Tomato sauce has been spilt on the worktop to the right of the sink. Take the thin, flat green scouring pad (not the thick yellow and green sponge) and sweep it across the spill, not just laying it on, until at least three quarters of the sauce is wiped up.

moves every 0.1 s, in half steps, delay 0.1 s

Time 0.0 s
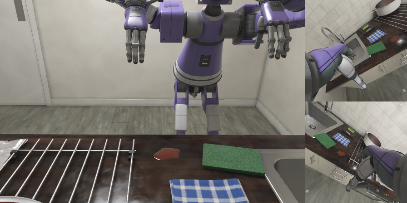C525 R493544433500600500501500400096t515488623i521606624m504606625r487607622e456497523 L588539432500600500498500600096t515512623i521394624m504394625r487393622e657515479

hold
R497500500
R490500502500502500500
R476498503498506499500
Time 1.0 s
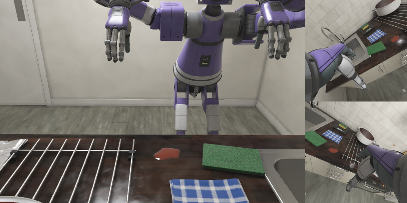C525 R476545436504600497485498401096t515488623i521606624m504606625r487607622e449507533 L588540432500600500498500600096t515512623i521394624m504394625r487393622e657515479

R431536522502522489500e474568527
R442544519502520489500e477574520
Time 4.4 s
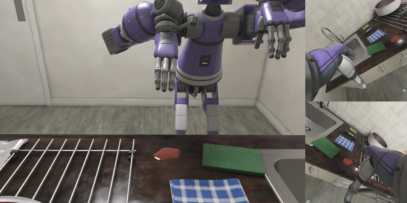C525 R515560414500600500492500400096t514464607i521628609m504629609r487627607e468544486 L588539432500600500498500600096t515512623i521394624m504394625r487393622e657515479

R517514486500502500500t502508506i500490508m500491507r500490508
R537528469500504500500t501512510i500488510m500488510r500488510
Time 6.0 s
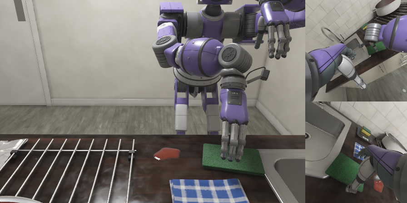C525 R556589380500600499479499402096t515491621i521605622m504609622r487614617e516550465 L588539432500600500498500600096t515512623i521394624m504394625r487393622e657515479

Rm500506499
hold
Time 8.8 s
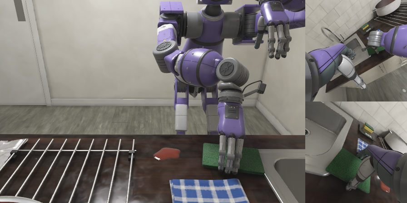C525 R556599380500600499479499402096t515489623i521606624m504608624r488605621e517555466 L588539432500600500498500600096t515512623i521394624m504394625r487393622e657515479

Rt500504501i500496501m500496500r500496500
Ri500491502m500494500r500494500
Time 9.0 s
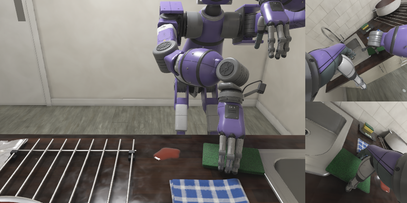C525 R556599380500600499479499402096t515488623i521606623m504607625r488605621e517555466 L588539432500600500498500600096t515512623i521394624m504394625r487393622e657515479

Rt500506501m500495500r500494500
Rt500504501i500497501m500499500r500496500
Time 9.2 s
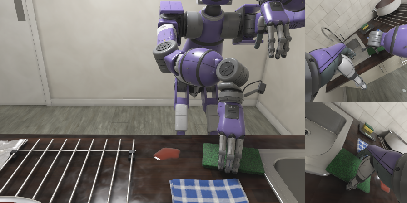C525 R556599380500600499479499402096t515489623i521602625m504602625r488601621e517555466 L588539432500600500498500600096t515512623i521394624m504394625r487393622e657515479

Rt500508502i500498501m500499501r500495500
Ri500497501r500499500
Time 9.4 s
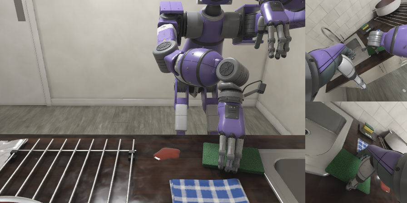C525 R556599380500600499479499402096t515490623i521601625m504602625r488600621e517555466 L588539432500600500498500600096t515512623i521394624m504394625r487393622e657515479

Rr500499501
Rr500498501
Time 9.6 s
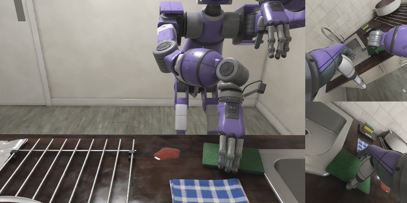C525 R556598380500600499479499402095t515491624i521601625m504602626r487600621e517555466 L588539432500600500498500600096t515512623i521394624m504394625r487393622e657515479

Rr500498501
Rr500499500
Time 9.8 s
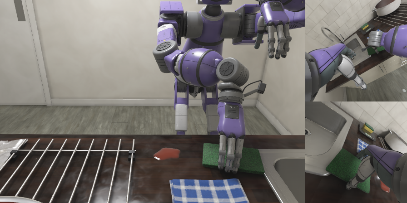C525 R556598380500600499479499402094t515492624i521601625m504602626r488600622e517555466 L588539432500600500498500600096t515512623i521394624m504394625r487393622e657515479

R497498500
R490486505
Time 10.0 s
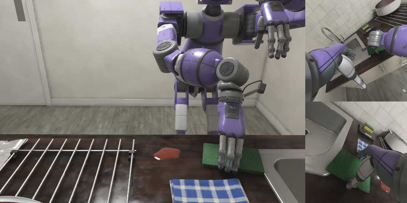C525 R556598380500600499479499402094t515492624i521601625m504602626r487600622e517555466 L588539432500600500498500600096t515512623i521394624m504394625r487393622e657515479

R481474510500496500500
R470476516500484497500
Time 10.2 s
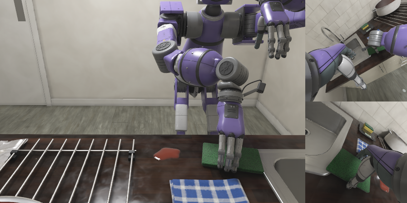C525 R554597381500600499479499402093t515493624i521601625m504601626r487600621e513554467 L588540432500600500498500600096t515512623i521394624m504394625r487393622e656515479

R465486520500472497500e427502514
R460494521500470497500
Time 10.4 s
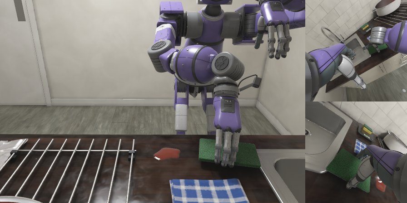C525 R552595382500600498483498401093t515493624i521601625m504601626r487600621e510555467 L588539432500600500498500600096t515512623i521394624m504394625r487393622e656515479

R465494520500474497500
R478498513500484497500
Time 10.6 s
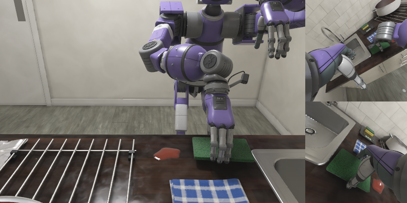C525 R547594385501600498497498400092t515494624i521600625m504601626r487600621e499555470 L588539432500600500498500600096t515512623i521394624m504394625r487393622e657515479

hold
hold
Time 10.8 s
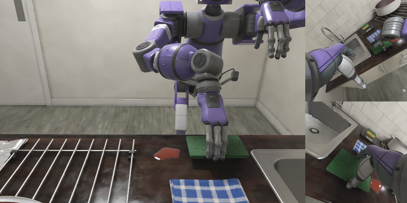C525 R545593386502600498501498400092t515494624i521600625m504601626r487600621e498556470 L588539432500600500498500600096t515512623i521394624m504394625r487393622e657515479

hold
R496514499
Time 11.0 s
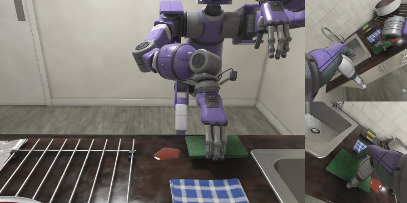C525 R545594386502600498502498400091t515494625i521600625m504601626r487600621e498556470 L588540432500600500498500600096t515512623i521394624m504394625r487393622e657515479

R490528499r500498500
R487530500
